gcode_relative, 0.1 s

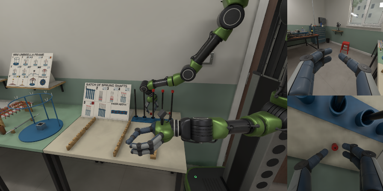R 515 -385 757, 7 6 -100, 96 26 9, 35, tips 0 -26 146, 12 26 147, -12 26 146. L 604 331 1045, 87 49 -8, 49 -87 -3, 16, tips 0 17 146, 12 -16 147, -12 -16 146. Base. Camera 562 679 1364, 1 -92 -40, -100 -1 -2

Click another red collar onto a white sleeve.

T1 G91 G1 X0.0 Y0.0 Z0.0 A0.0 B0.0 C0.0 S35.2
T2 G91 G1 X0.0 Y0.0 Z0.0 A0.0 B0.0 C0.0 S16.3
